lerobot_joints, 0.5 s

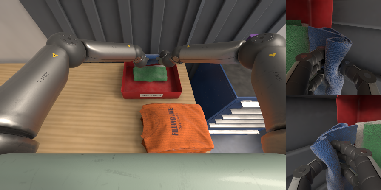R joints 90 21 -124 74 -22 -35 -44, 809 -140 947, 82 1 -58, -58 0 -82, 6, tips 0 -10 147, 23 4 146, 0 14 148, -23 4 147. L joints 89 3 -124 63 -34 -35 -31, 804 15 945, 81 0 -59, 59 0 81, 7, tips 0 12 146, 23 -4 147, 0 -12 148, -23 -4 146. Torso joints 794. Base. Head 0 57. Camera 127 -1 1507, 54 0 -84, 0 -100 0
{"right_j1.pos": 90.2, "right_j2.pos": 21.3, "right_j3.pos": -123.9, "right_j4.pos": 74.5, "right_j5.pos": -22.2, "right_j6.pos": -35.2, "right_j7.pos": -43.8, "right_grip.pos": 5, "right_thumb_x.pos": 0.0, "right_thumb_y.pos": -10.0, "right_thumb_z.pos": 147.0, "right_index_x.pos": 23.0, "right_index_y.pos": 3.9, "right_index_z.pos": 146.4, "right_middle_x.pos": 0.0, "right_middle_y.pos": 13.8, "right_middle_z.pos": 147.8, "right_ring_x.pos": -23.0, "right_ring_y.pos": 3.7, "right_ring_z.pos": 146.8, "left_j1.pos": 89.0, "left_j2.pos": 2.7, "left_j3.pos": -123.6, "left_j4.pos": 62.8, "left_j5.pos": -33.6, "left_j6.pos": -35.0, "left_j7.pos": -30.6, "left_grip.pos": 5, "left_thumb_x.pos": 0.0, "left_thumb_y.pos": 12.0, "left_thumb_z.pos": 146.0, "left_index_x.pos": 23.0, "left_index_y.pos": -3.6, "left_index_z.pos": 146.5, "left_middle_x.pos": 0.0, "left_middle_y.pos": -12.3, "left_middle_z.pos": 147.6, "left_ring_x.pos": -23.0, "left_ring_y.pos": -3.5, "left_ring_z.pos": 146.3, "t1.pos": 794.0, "forward.pos": 0.0, "left.pos": 0.0, "turn_left.pos": 0.0, "pan.pos": 0.0, "tilt.pos": 57.3}

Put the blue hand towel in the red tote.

{"right_j1.pos": 89.8, "right_j2.pos": 22.5, "right_j3.pos": -124.4, "right_j4.pos": 77.7, "right_j5.pos": -21.4, "right_j6.pos": -37.8, "right_j7.pos": -43.5, "right_grip.pos": 0, "right_thumb_x.pos": 0.0, "right_thumb_y.pos": 9.3, "right_thumb_z.pos": 137.7, "right_index_x.pos": 23.0, "right_index_y.pos": -2.7, "right_index_z.pos": 143.0, "right_middle_x.pos": 0.0, "right_middle_y.pos": 3.0, "right_middle_z.pos": 143.3, "right_ring_x.pos": -23.0, "right_ring_y.pos": -3.3, "right_ring_z.pos": 143.7, "left_j1.pos": 88.6, "left_j2.pos": 3.6, "left_j3.pos": -123.7, "left_j4.pos": 66.0, "left_j5.pos": -33.8, "left_j6.pos": -37.6, "left_j7.pos": -29.5, "left_grip.pos": 0, "left_thumb_x.pos": 0.0, "left_thumb_y.pos": -4.3, "left_thumb_z.pos": 138.6, "left_index_x.pos": 23.0, "left_index_y.pos": 2.5, "left_index_z.pos": 143.8, "left_middle_x.pos": 0.0, "left_middle_y.pos": -2.8, "left_middle_z.pos": 144.4, "left_ring_x.pos": -23.0, "left_ring_y.pos": 3.1, "left_ring_z.pos": 143.4, "t1.pos": 794.0, "forward.pos": -0.1, "left.pos": 0.2, "turn_left.pos": 0.0, "pan.pos": 0.0, "tilt.pos": 57.3}
